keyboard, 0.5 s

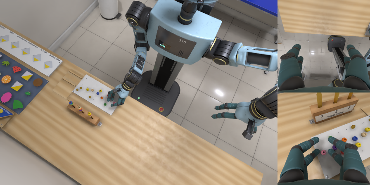R -97 1029 349, -58 70 -43, -60 0 80, 22, tips 19 -19 131, 19 19 131, -19 19 131, -19 -19 131. L 388 623 148, 0 100 0, -89 0 46, 112, tips 19 66 131, 19 -66 131, -19 -66 131, -19 66 131. Base. Camera 1078, 6 93 37, 100 -6 0

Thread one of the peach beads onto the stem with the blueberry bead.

R> f2 x1
